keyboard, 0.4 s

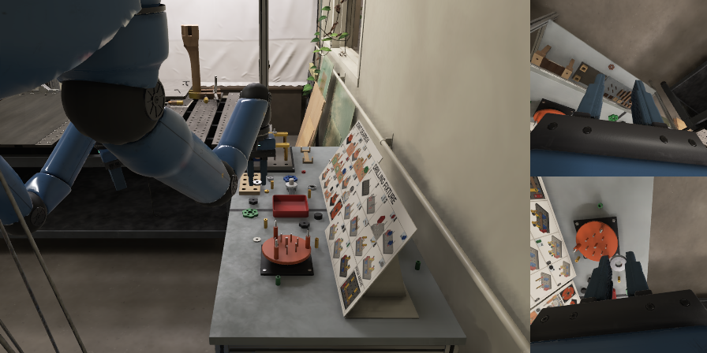R -23 498 1080, 1 100 0, -100 1 -10, 23. L -418 528 1140, 7 98 19, -47 -13 87, 40. Base. Camera 798, 0 41 91, 100 0 0

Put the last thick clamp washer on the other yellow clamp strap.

R> x23 B -2 11 -0.4
